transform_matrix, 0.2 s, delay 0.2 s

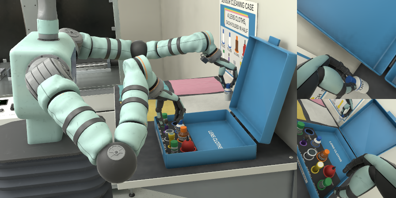R 382 -180 152, 0 0 -100, 95 32 0, 36, tips 12 15 105, 17 63 105, 4 63 105. L 676 140 136, 1 0 -100, -98 19 -1, 10, tips 12 -27 104, 18 -51 105, 3 -48 105. Base. Camera 224 -1177 591, 9 94 -34, 99 -12 -7
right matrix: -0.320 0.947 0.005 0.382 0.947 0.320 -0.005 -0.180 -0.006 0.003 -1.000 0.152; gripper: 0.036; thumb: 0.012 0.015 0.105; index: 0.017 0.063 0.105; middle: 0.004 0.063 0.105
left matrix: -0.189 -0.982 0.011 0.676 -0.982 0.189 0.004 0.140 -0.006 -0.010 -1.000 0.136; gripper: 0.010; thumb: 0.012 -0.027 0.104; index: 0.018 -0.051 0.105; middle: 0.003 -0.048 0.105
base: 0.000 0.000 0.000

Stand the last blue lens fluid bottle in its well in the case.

right matrix: -0.320 0.948 0.005 0.382 0.947 0.320 -0.005 -0.179 -0.007 0.003 -1.000 0.152; thumb: 0.013 0.015 0.105
left matrix: -0.349 -0.937 -0.002 0.600 -0.937 0.349 0.002 0.114 -0.001 0.002 -1.000 0.139; gripper: 0.000; thumb: 0.014 -0.037 0.101; index: 0.017 -0.043 0.103; middle: 0.004 -0.046 0.104
